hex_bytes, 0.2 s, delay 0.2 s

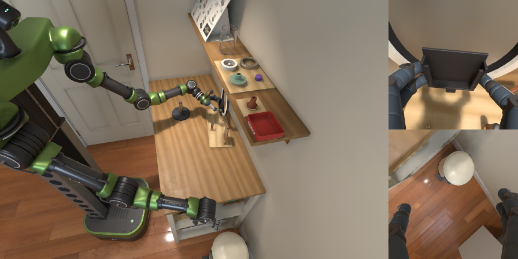R 64 1052 275, 29 95 -5, 89 -29 -35, 126, tips 0 -75 146, 12 74 147, -12 74 147. L 188 941 1001, 88 47 3, 3 0 -100, 73, tips 0 45 145, 12 -46 146, -12 -46 146. Base. Camera 1917, 1 77 64, 100 -1 0

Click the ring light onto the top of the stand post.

8008008008008008000008008008008008008008008008007BC7785C583D8097EA89C800800800800800800800800800800800800
